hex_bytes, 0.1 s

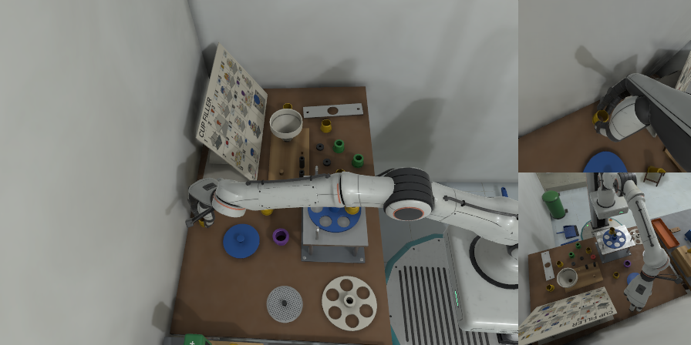R -286 1112 562, -18 98 -11, -51 0 86, 26, tips 21 42 177, 34 89 179, 9 90 177, -14 61 80, -31 59 72. Base. Camera 1173, -8 84 54, 100 10 0

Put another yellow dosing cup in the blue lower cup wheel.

7E47B96EA81C80577FEC18008008008008008007F47FB806800800800800800800800800800
